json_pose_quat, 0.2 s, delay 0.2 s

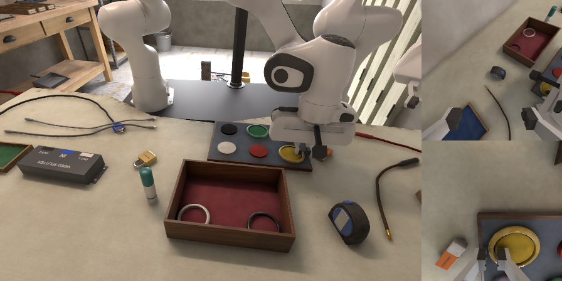R 412 187 32, 7 1 -100, -4 -100 -1, 13. L 539 334 248, 50 -47 -73, -77 -63 -13, 80. Camera 903 -24 444, -77 -7 -63, -10 100 1
{"right": {"position": [0.412, 0.187, 0.032], "rotation": [0.003, -0.999, 0.018, -0.033], "gripper": 0.013}, "left": {"position": [0.539, 0.334, 0.248], "rotation": [0.102, 0.830, -0.419, 0.354], "gripper": 0.080}}

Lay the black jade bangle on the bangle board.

{"right": {"position": [0.432, 0.172, 0.071], "rotation": [0.013, -0.999, 0.018, -0.034], "gripper": 0.016}}
